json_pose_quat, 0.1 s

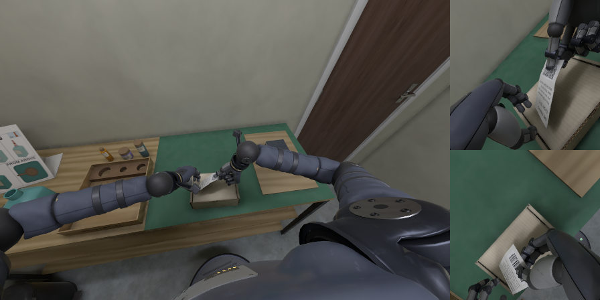R 443 -120 168, 26 78 -57, 0 -59 -80, 0, tips 16 41 124, 22 63 125, 7 49 125, -10 41 60, -22 41 54. L 460 -18 136, -2 -10 -99, -81 58 -4, 31, tips 15 -24 124, 24 -70 125, 6 -69 125, -9 -40 66, -21 -39 59. Base. Camera 122 -28 726, 60 -24 -76, -37 -93 0
{"right": {"position": [0.443, -0.120, 0.168], "rotation": [0.446, -0.885, 0.060, -0.117], "gripper": 0.000, "thumb": [0.016, 0.041, 0.124], "index": [0.022, 0.063, 0.125], "middle": [0.007, 0.049, 0.125], "ring": [-0.010, 0.041, 0.060], "little": [-0.022, 0.041, 0.054]}, "left": {"position": [0.460, -0.018, 0.136], "rotation": [0.032, 0.457, -0.888, 0.038], "gripper": 0.031, "thumb": [0.015, -0.024, 0.124], "index": [0.024, -0.070, 0.125], "middle": [0.006, -0.069, 0.125], "ring": [-0.009, -0.040, 0.066], "little": [-0.021, -0.039, 0.059]}, "base": [0.000, 0.000, 0.000]}

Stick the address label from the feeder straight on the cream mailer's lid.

{"right": {"position": [0.441, -0.119, 0.167], "rotation": [0.422, -0.892, 0.007, -0.163], "thumb": [0.015, 0.044, 0.123], "index": [0.022, 0.062, 0.125], "middle": [0.006, 0.047, 0.124], "little": [-0.021, 0.041, 0.054]}, "left": {"position": [0.460, -0.018, 0.137], "gripper": 0.030, "thumb": [0.015, -0.023, 0.125], "ring": [-0.010, -0.040, 0.066]}}
